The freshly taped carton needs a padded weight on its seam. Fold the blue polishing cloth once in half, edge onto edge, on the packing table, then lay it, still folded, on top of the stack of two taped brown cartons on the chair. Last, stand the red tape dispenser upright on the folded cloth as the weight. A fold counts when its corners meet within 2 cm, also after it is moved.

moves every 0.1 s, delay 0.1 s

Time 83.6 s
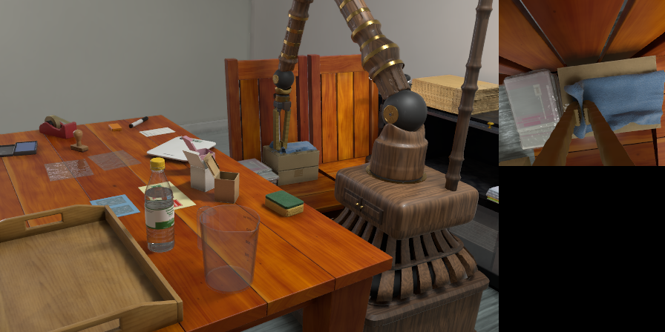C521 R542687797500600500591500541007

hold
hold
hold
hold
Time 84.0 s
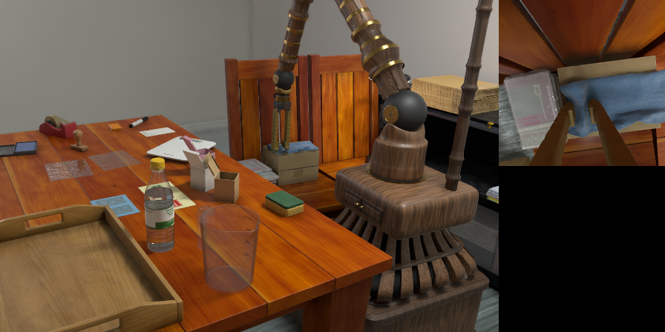C521 R542687797500600500591500541028

hold
R500493500
R501484500500500500511
R503471501
R507460502500500500540
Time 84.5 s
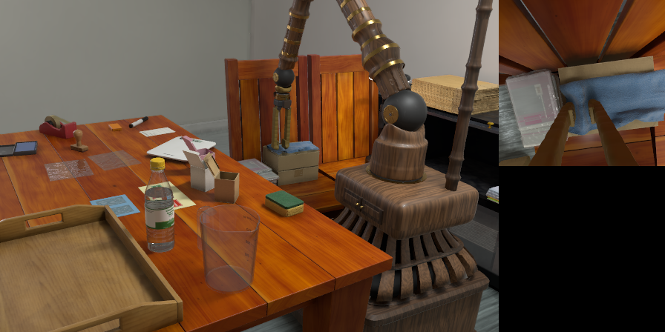C521 R543682797500600500591500541028

R516454503
R524453504500500500540
R525455504500500500540
R523460504500500499540
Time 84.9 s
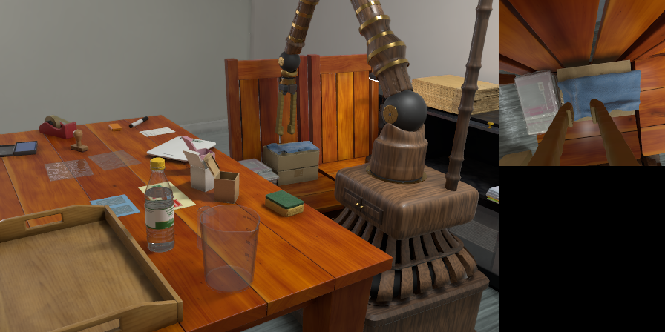C521 R549665798499600500591501542040

R517471503499500499540
R511483502499500499540
R505492501500500499533
hold
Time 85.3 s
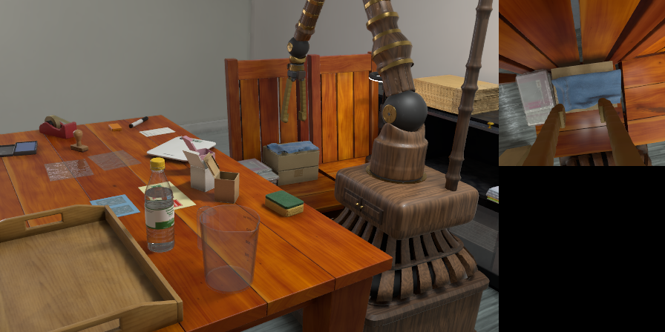C521 R556652799499600500591501541076

hold
hold
R494498497
R487496492
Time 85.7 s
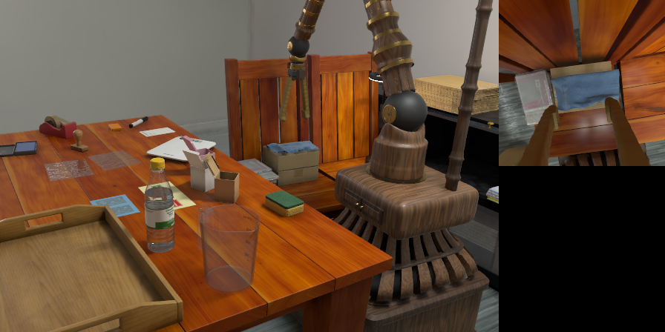C521 R557651799500600500591500541100

R476491485
R467488480
R459485476
R456484473
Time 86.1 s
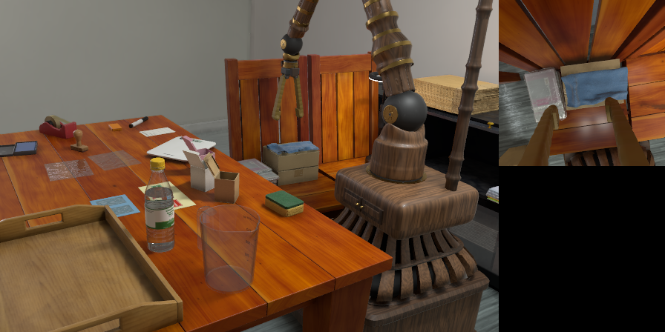C521 R547648794500600501591499541100

R454483473
R454484473
R454484473
R454483472
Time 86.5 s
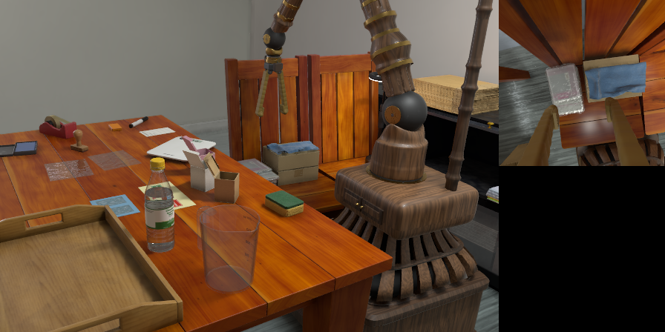C521 R525640780501600501591499541100

R454483473
R454484473
R454484473
R454484472
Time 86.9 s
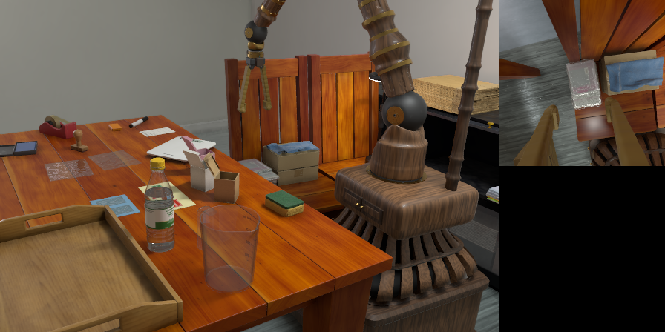C521 R508634770501600501591498541100

R454484472
R454484473
R454483473
R454483473
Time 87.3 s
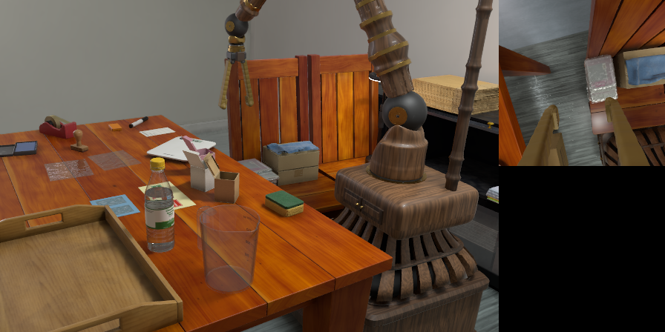C521 R485626756501600501591499541100

R454484473
R454484473
R454485474
R453486476499499501500
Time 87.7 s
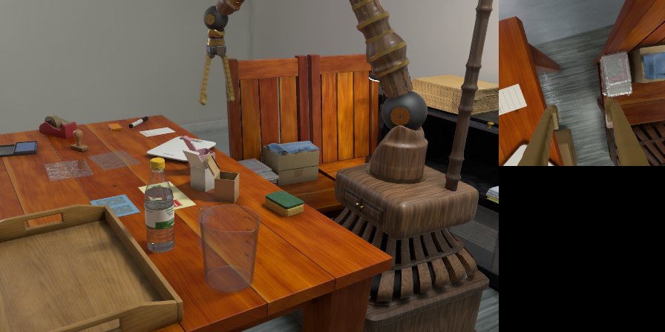C521 R468620745501600501591499541100

R451488477500498502500
R450488478500497502500
R449490480500497502500
R449492482500496502500
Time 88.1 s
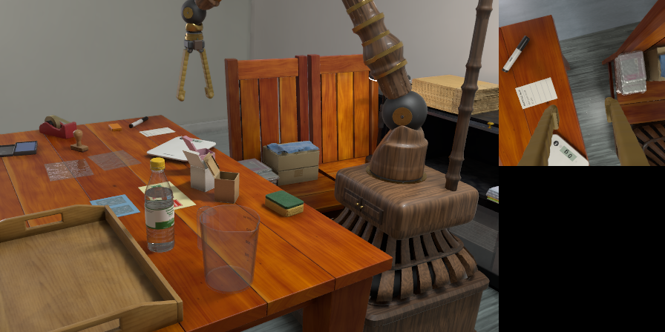C521 R447614735500600502590499544100

R448494484501495503500
R447495486501495503500
R446497488502494503500
R445498489502493503500
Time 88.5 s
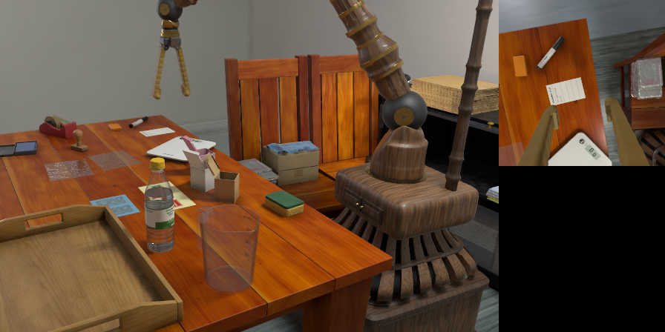C521 R421611727498600503586500550100

R445500491502493504500
R445502493502492504500
R445503495503492504500
R444503496503491504500
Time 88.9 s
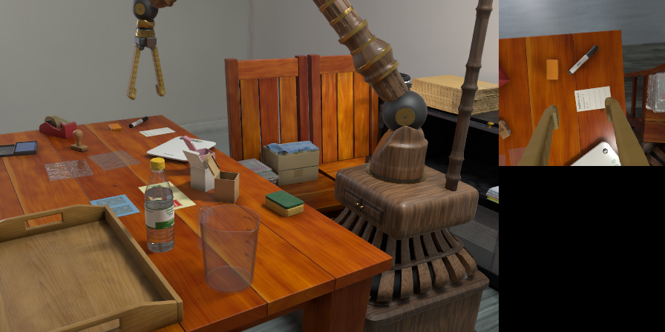C521 R397611723494600506580501560100

R444503496503491505500
R445504496503491505500
R445504496503491504500
R444504496503491504500
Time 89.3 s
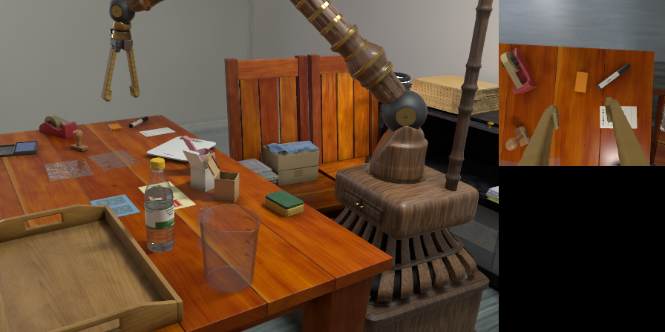C521 R373613721489599509571501570100

R444504496503491505500
R444503497503491505500
R444503497503492504500
R445504496503492504500
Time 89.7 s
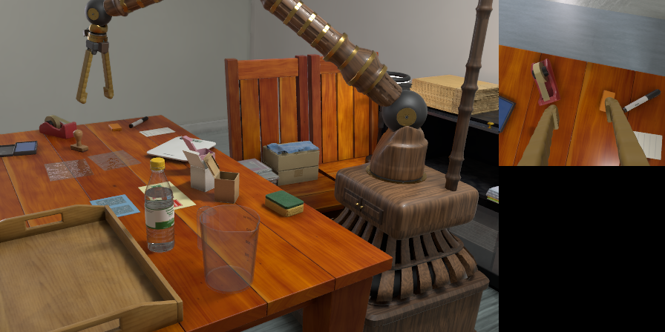C521 R349614719484598512561501579100

R448504496503492505500
R454503497503492504500
R466502498503494503500
R479502499502497503500
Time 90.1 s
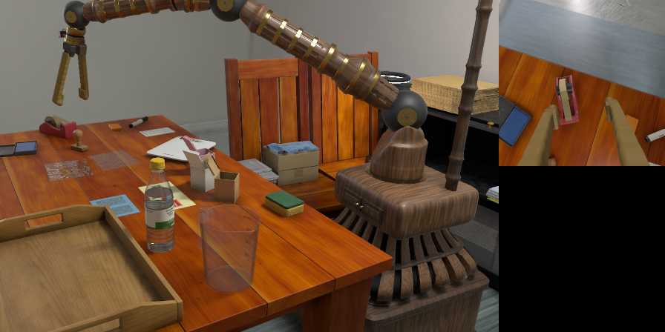C521 R329615717479597513552500585100

R490499500
hold
hold
hold
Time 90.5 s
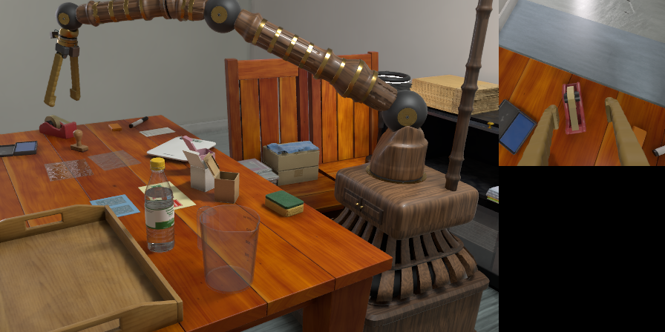C521 R324616716476596514550500587100

R501505497500499500497
R501511493500499500491
R502520487
R503527482500500500485
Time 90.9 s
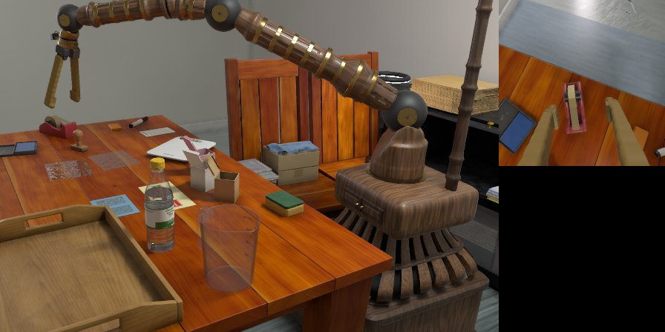C521 R324618715476596514549500587100

R500537484
R497541491500499500489
R495538498
R494528502
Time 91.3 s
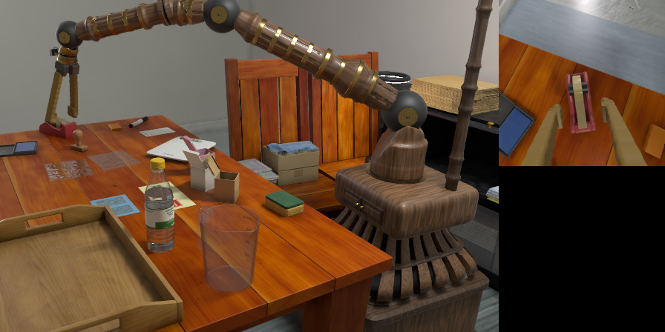C521 R324636709476596514549499587082

R495519503
R497514502
R498506501
R499501501500500500497
